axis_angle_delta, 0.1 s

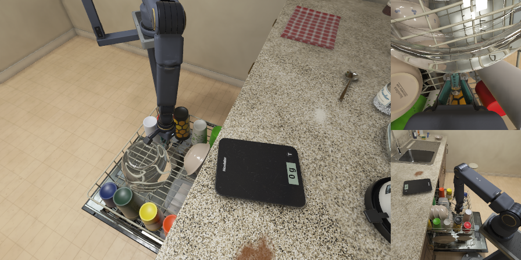R 452 -92 657, 10 -15 -98, -84 -55 0, 0. Camera 913 -121 1414, -54 20 -82, 33 95 1

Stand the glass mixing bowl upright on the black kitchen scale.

position: 0.3 -0.1 5.1; rotation: -0.82 -0.57 0.00 5.1
